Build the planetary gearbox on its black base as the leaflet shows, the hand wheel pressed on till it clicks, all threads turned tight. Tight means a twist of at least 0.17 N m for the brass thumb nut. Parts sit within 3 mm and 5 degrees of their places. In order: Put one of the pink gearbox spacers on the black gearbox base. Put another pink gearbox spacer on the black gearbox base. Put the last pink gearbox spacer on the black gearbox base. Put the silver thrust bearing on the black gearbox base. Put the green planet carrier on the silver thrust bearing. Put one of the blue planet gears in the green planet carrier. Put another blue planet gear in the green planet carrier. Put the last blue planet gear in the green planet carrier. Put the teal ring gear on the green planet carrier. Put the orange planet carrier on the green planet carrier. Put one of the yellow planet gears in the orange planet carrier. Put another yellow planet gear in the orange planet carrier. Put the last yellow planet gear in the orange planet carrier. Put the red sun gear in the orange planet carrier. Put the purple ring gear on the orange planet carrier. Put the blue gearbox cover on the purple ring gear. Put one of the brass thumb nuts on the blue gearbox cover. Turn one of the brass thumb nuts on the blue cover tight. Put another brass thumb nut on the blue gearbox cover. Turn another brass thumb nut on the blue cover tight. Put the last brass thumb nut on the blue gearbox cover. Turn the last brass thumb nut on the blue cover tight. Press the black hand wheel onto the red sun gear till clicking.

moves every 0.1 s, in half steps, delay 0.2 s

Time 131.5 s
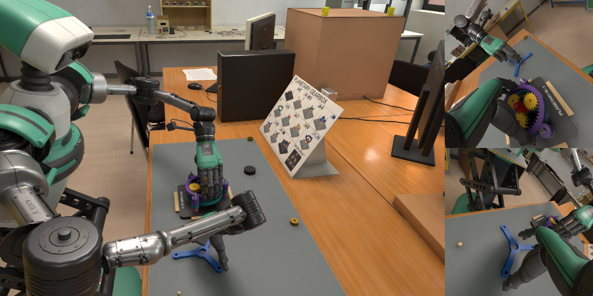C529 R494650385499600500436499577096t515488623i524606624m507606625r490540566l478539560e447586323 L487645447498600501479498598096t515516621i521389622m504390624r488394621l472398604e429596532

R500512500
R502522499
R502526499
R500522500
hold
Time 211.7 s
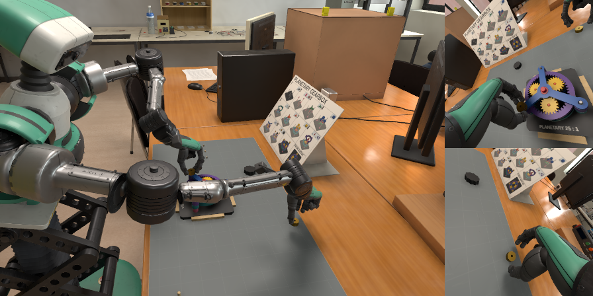C529 R555649420499600499557501582047t515516624i524578626m506578625r490540566l478539560e468589366 L477639460500600500412500452019t516471624i524437626m507437625r490460566l479461560e434569528

L500498500500612500500t501468486i498517494m499516493r500500497l501499497e427494559
L500498500498604501500i497517494e449482533
L500498500497588499500t499470487i496516494r500500497l500500498
L500500500497576499500t497474489i497514495m500512494l500500498
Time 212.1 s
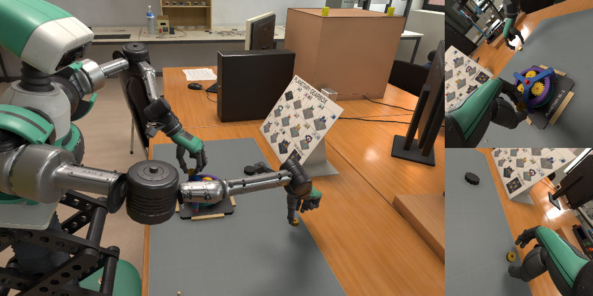C529 R555649420499600499557501582047t515516624i524578626m506578625r490540566l478539560e468589366 L476639460499600502405499531015t519468624i525439625m506438624r490459562l479460556e419568543

L502498499498572501500t495480493i499511497m501509496r500499497l500500498
L502498499500572500500t494488496i500507498m501505498l500499498
L502498499500572500500t493487496i499507498r500499498l500499498e514550498
L499498498500578500500t493487496m501504498r500499498e520574496
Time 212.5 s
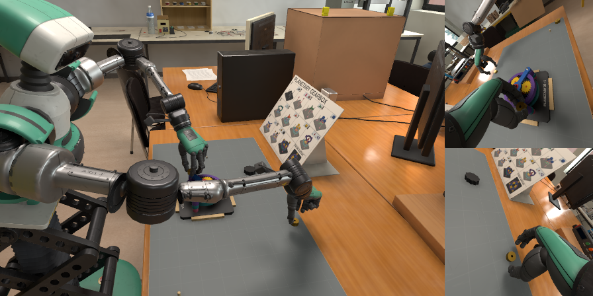C529 R555649420499600499557501582047t515516624i524578626m506578625r490540566l478539560e468589366 L476639460500600501438499578015t520469624i524439625m505439624r490459559l479460553e415566545

L500498500498592501500t494488496i499506498m501503499l500499499e535574481
L500498500498608501500t495486496i499507498m501504499r500499499
L497498499498616501500t496483495i498510497m500506498
L497498499499606498500t496480493i498512496m500508497e565512438
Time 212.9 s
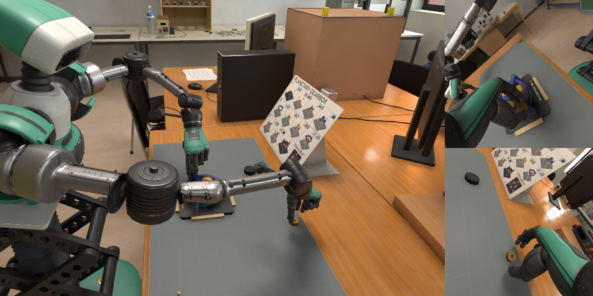C529 R555649420499600499557501582047t515516624i524578626m506578625r490540566l478539560e468589366 L477639460500600501489499599017t517470624i524438626m506439625r490458556l478459551e420578543

L497498499500566500500t499481494m500506497
L498498501500526500500t498483494i498511496
Lt501485496i498510497m500502499
Lt501487496i498509497m500501499
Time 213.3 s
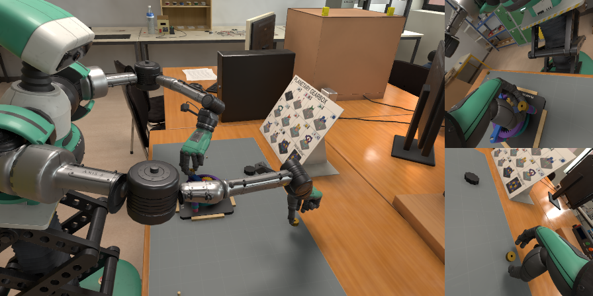C529 R555649420499600499557501582047t515516624i524578626m506578625r490540566l478539560e468589366 L477639460500600500555500584015t513469624i524437626m506441624r490457556l478458551e432582533

Lt501491498i499507498
L496500502502494499500t500497499i500502499m500501499
L496500502502478499500t500501500i501500500m500501500
L497500503502440499500t500501500i500499500m500499500
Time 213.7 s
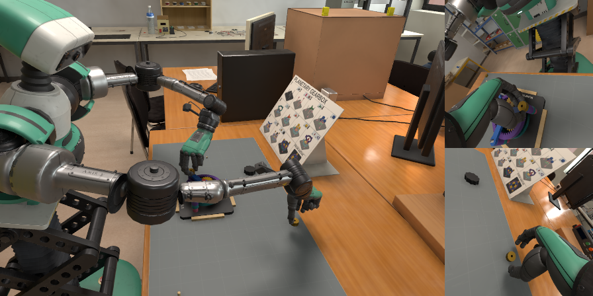C529 R555649420499600499557501582047t515516624i524578626m506578625r490540566l478539560e468589366 L477639460500600499556501583016t513469624i524437626m506440624r490457556l478458551e432582532

L497500503502406499500t500501500i500498500m500498500e440484558
L497500503502390499500t501502500i500497500m500497500
L498500501502390499500t501502500i500497500m500498500
L500500500499400498500
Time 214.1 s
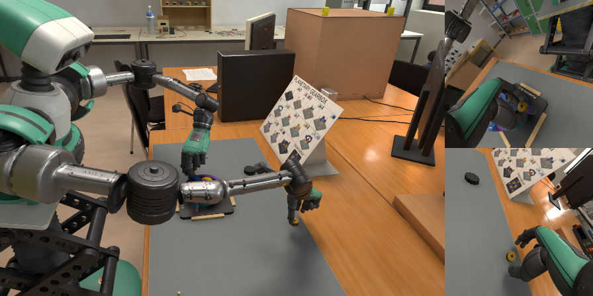C529 R555650420499600499557501582047t515516624i524578626m506578625r490540566l478539560e468589366 L477639460500600501522499598020t512472624i524435626m506438624r490457556l478458551e425581539

L500500500499410498500t500500499e465470521
L497498499499416498500t501500500m500498500r500502503l500500502
L497498499499416498500m500497500r500502506l500500503e490494507
L501498502499414498500i499500500l500500503
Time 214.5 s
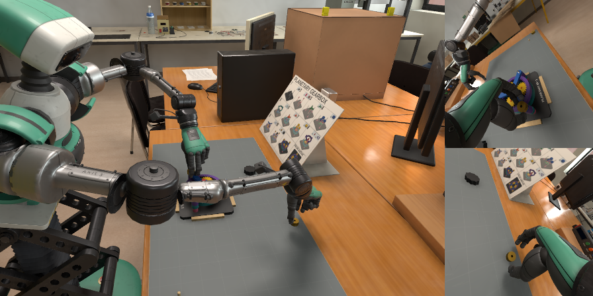C529 R555649420499600499557501582047t515516624i524578626m506578625r490540566l478539560e468589366 L477640460499600501452499588024t513473624i524433626m506436624r490457556l478458551e415576546

L505498502499408498500r500500502
L509498505499398498500r500500501l500501501
L510498509501390497500i498497500m500501500
L504502505500386500500i498498500r500500501l500501501e579506434
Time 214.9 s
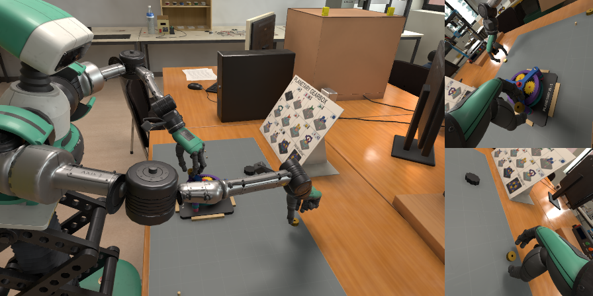C529 R555649420499600499557501582047t515516624i524578626m506578625r490540566l478539560e468589366 L475639459499600500411499545025t514473624i526435625m506432625r490459562l478458554e416576546

L500500500500384500500r500500502l500500502
L497498499503384501500t501500500i500501500e580512412
L495500498503406501500i501500500l501500501e563504423
L497500499503448501500l501502502
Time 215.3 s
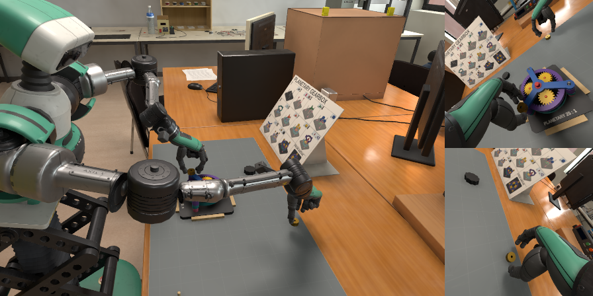C529 R555649420499600499557501582047t515516624i524578626m506578625r490540566l478539560e468589366 L477639460500600499406500467027t514474624i523432626m506433625r490460563l478459556e430578534

Lr500500501
Lr500500502l501501502
Lm500499501
Ll500500501
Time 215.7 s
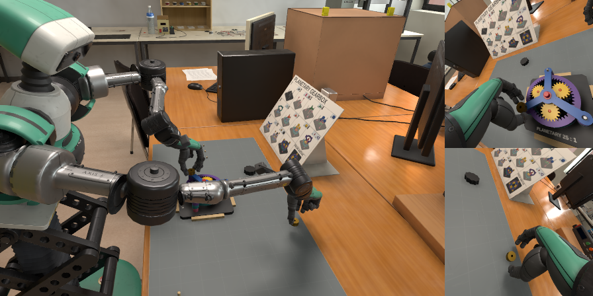C529 R555650420499600499557501582047t515516624i524578626m506578625r490540566l478539560e468589366 L477639460501600500429500430026t515474624i524432626m506433625r490460564l478461558e438579524

hold
L499500498500504500500t500496500i500506500m500505500
L497498499500508500500m500506500
L498498501500524500500t500496501i500506500m500506500
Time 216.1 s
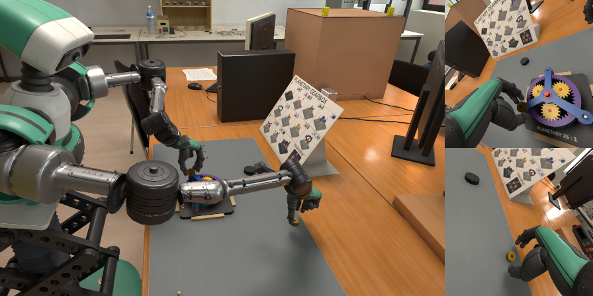C529 R555649420499600499557501582047t515516624i524578626m506578625r490540566l478539560e468589366 L476639460500600500429500430027t515474624i524432626m506432626r490460566l479461559e438579524

L500498500500550500500t500501500i499502499m500501499
L500498500500570500500t501488497i498507498m500506497r500500499l500500499e458482550
L500498500500578500500t502475490i498512495m500511494r500500497l501500497
L499498498500580500500t503465484i497518493m499516492
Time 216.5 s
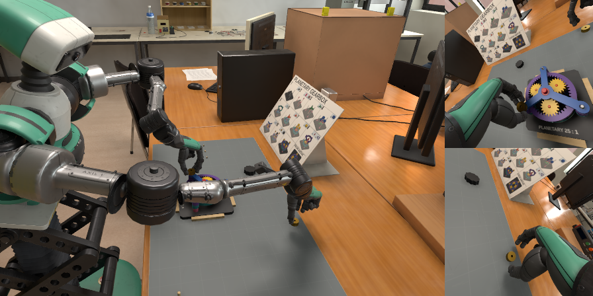C529 R555649420499600499557501582047t515516624i524578626m506578625r490540566l478539560e468589366 L476639460500600500417500445020t515472625i524437626m506437626r490460566l478461559e435578528

L500498500500580500500m499515493r500500497l501499497e441494555
L502498499497580499500t500467485i497518493m500515493r500500497
L501498497497580499500i498519493l500500498
L500498496500580500500t494468485m500512494r500500497l500500498e458490529
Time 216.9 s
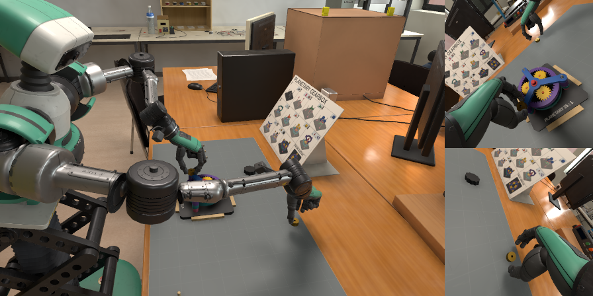C529 R555649420499600499557501582047t515516624i524578626m506578625r490540566l478539560e468589366 L476639460499600501400500498015t520468624i523438625m505440624r490460563l479461556e424576540

L498498494500580500500t492470487i498518494m500511495l500500498
L498498494500582500500t490473489i498516495m500509496r500499497l500499498
L498498494498582501500t487475490i498515495m501506497l500499498
L498498494498568501500t483479492i498513496m501503498
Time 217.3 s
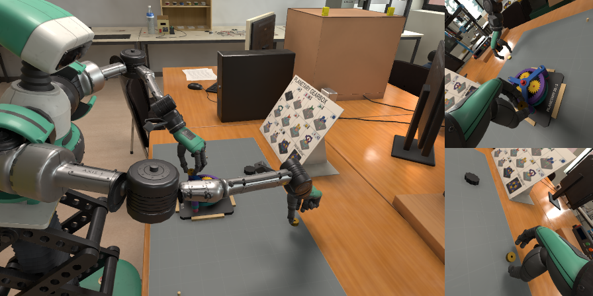C529 R555649420499600499557501582047t515516624i524578626m506578625r490540566l478539560e468589366 L477639461500600501415499552014t524468624i524437625m505442624r491460559l479460554e415574546

L497498493498538501500t482484494i499511497m501500499r499499499l500499499
L494500492t490486495i499510497m501497500r499499499l500499499
Lt504495499i499508498m501496502
Lt511496500i498509498m500502500r500499499
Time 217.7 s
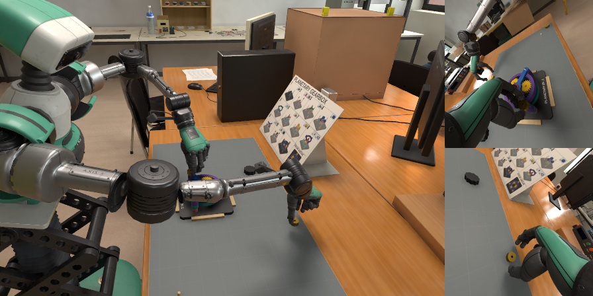C529 R555650420499600499557501582047t515516624i524578626m506578625r490540566l478539560e468589366 L477639461501600500445501583009t508464622i524437626m506445623r490459557l478459552e414575547

hold
Lt510495500i499508498r500499499
L490502496503500501500t510496500i499507498m500501500r500499500
L488500497502498499500t510501501i499502499m500495501r500502502l501501503
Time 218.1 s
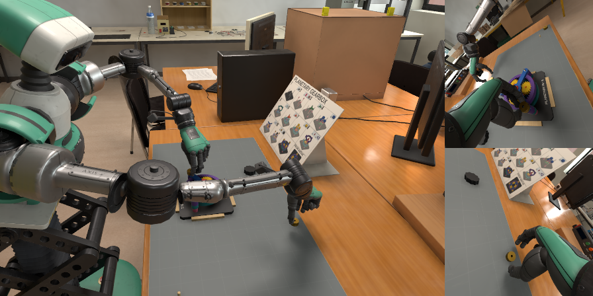C529 R555649420499600499557501582047t515516624i524578626m506578625r490540566l478539560e468589366 L478639460501600499446501584007t506463622i524439626m506444624r490458556l478458551e414575547

L488500497502498499500t509507502i500496499m500490501r500502507l501503505
Lt509509502i500494499m500489501r500503507l501502507
L492502497501496502500t510508502i500495500r500501507
L497502499500486500500t506504501i500497500r500500504l500500503e498492501
